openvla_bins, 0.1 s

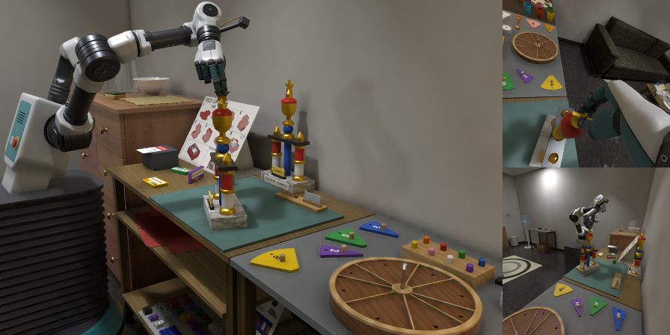R -80 -204 1202, 15 95 26, 0 26 -97, 1, tips 17 39 124, 24 54 125, 7 55 124, -10 43 56, -22 42 51. Base. Camera 1210, 0 -96 -27

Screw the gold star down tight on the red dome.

128 129 128 128 128 128 0 124 114 139 130 136 134 129 135 133 128 128 128 128 128 128 128 128 128
